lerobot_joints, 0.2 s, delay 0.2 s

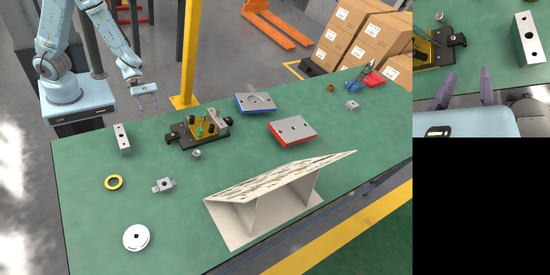R joints -49 20 3 133 -117 47 -45, 431 280 95, 79 0 -62, -1 -100 -1, 46. Torso joints 428. Camera 1157 94 765, -54 39 -74, 46 88 13
{"j1.pos": -49.1, "j2.pos": 20.4, "j3.pos": 3.3, "j4.pos": 133.1, "j5.pos": -116.5, "j6.pos": 47.5, "j7.pos": -45.2, "grip.pos": 64, "t1.pos": 427.9}

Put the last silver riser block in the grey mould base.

{"j1.pos": -38.3, "j2.pos": 15.5, "j3.pos": 0.0, "j4.pos": 141.7, "j5.pos": -132.5, "j6.pos": 40.9, "j7.pos": -35.0, "grip.pos": 69, "t1.pos": 427.9}
